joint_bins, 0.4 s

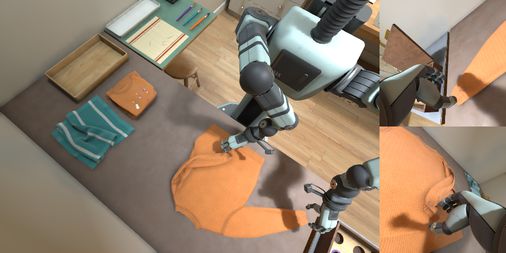R joints 108 -22 57 103 84 5 71, 393 6 820, 0 -1 -100, 79 -62 1, 45, tips 12 10 105, 18 68 105, 3 69 105, -11 68 102. L joints 143 32 2 124 36 23 14, 450 378 882, 0 0 -100, -78 -63 0, 44, tips 12 -11 104, 18 -67 105, 3 -67 105, -10 -68 102. Torso joints 699. Base. Camera 711 -55 1616, -33 -18 -93, -61 79 7

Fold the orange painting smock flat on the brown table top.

123 127 120 131 119 142 120 145 128 128 128 128 128 128 128 128 128 128 128 128 128 128 128 128 128 128 128 141 128 128 128 128 128 128 128 128 128 128 128 128 128 128 128 128
